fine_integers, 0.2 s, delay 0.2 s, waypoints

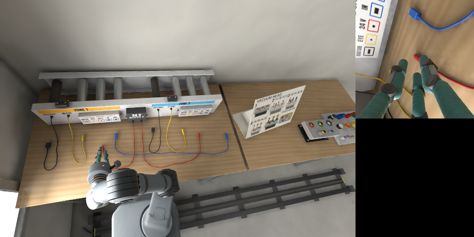R 429 255 42, 80 11 -59, -18 -89 -41, 25. Base. Camera 132 43 1004, 42 -22 -88, -17 -97 16
42941,25465,4190,-25136,5059,-12339,2548,0,0,0

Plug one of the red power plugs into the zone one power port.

44614,25379,2631,-25133,5014,-12226,2549,14,2,-2
